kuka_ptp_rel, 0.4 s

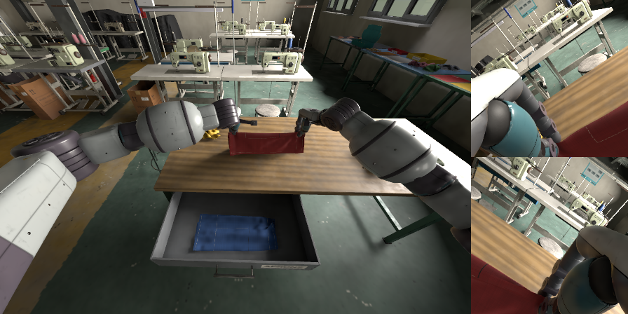R joints 64 53 -41 105 37 -61 37, 815 -311 1019, 26 2 -97, 96 6 26, 0, tips 21 45 154, 30 62 155, 4 60 154. L joints 93 32 -81 103 27 -74 72, 814 5 1025, 27 -1 -96, -96 6 -27, 0, tips 19 -49 153, 29 -62 155, 3 -60 154. Torso joints 501. Base. Head 0 45. Camera 183 0 1472, 71 0 -71, 0 -100 0

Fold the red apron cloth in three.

R: PTP_REL {A1 1.55, A2 0.85, A3 1.75, A4 4.77, A5 -1.22, A6 -2.15, A7 2.44}
L: PTP_REL {A1 2.20, A2 2.73, A3 1.77, A4 5.03, A5 -0.90, A6 -1.88, A7 0.52}
L: GRIP(0.3)
